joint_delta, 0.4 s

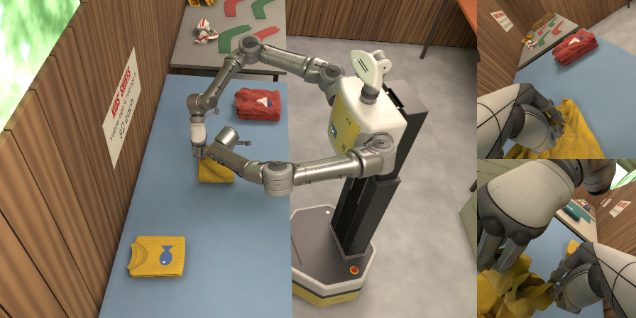R joints 80 60 -86 92 124 -41 -49, 676 -179 171, 2 7 -100, 18 98 8, 0, tips 19 53 130, 26 64 137, 5 59 135, -11 54 132. L joints 88 23 -94 73 -57 42 134, 558 -158 168, -1 4 -100, 12 99 4, 0, tips 20 -56 129, 26 -65 136, 6 -57 133, -12 -57 131. Torso joints 744. Base. Camera 877 1109 1590, -19 -64 -74, -97 23 4

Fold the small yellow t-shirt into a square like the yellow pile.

R428547558474570467380500t504530480i494469485m500486492r500500500 L517416482433497494527500t503471481i494529487m499508496r500500500 T499 B500500500
